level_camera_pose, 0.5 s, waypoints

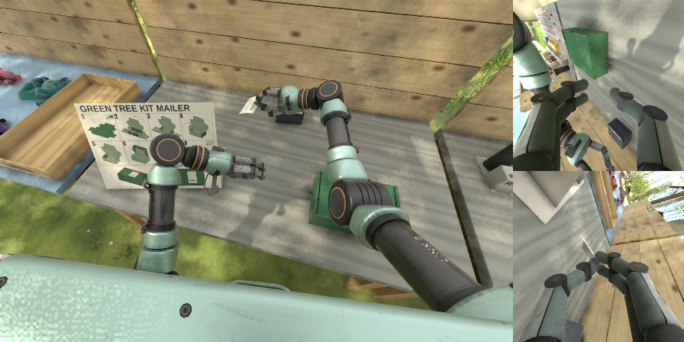R 11 450 584, -85 36 39, -23 -91 35, 0, tips 0 -7 145, 12 3 145, -12 4 147. L -4 476 306, 83 55 8, -55 79 26, 30, tips 0 25 145, 12 -23 146, -12 -23 147. Base. Head 7 56. Camera 660, 0 83 55, 100 0 0
R503613396415536539477409535000t500500500i500500500m500500500 L499619327583555508445579526030t500500500i500500500m500500500 B500500500 E500500

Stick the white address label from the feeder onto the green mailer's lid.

Rt500505498i500496499m500497499 B479557382 E499500
